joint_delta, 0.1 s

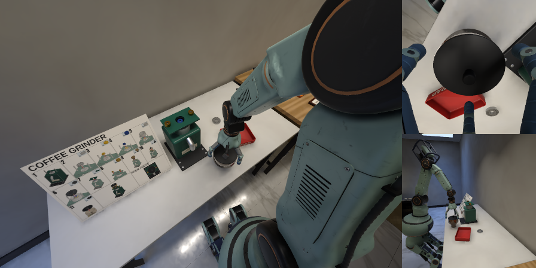R joints 8 6 133 2 31 -31, 309 -45 878, 0 -1 -100, 93 37 0, 128, tips 0 -72 147, 63 36 147, -62 36 147. Torso joints 213. Base. Head -22 53. Camera 44 182 1452, 55 -22 -80, -37 -93 0

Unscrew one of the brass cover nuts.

R497494496498510530498t500504500i497499500m503498500 B500500500
